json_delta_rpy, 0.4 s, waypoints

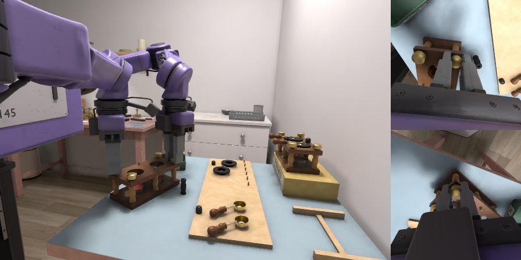R 297 21 80, 0 0 -100, -43 90 0, 18. L 414 116 79, 0 0 -100, 85 -52 0, 19. Base. Camera 535 -414 263, -12 97 -20, 99 13 2

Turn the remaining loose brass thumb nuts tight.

{"right": {"position": {"x": 0.0, "y": -0.1, "z": -0.1}, "rotation": {"roll": 0.0, "pitch": 0.0, "yaw": -0.1}, "grip": 0.10}, "left": {"position": {"x": -0.7, "y": 0.1, "z": 0.4}, "rotation": {"roll": 0.0, "pitch": 0.0, "yaw": -44.2}, "grip": 0.10}}
